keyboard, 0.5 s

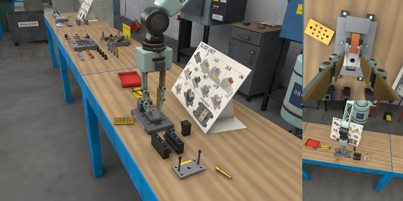R 16 492 886, 0 100 0, 90 0 43, 44. Camera 580, 1 47 88, 100 -1 0

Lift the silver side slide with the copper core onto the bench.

> f14
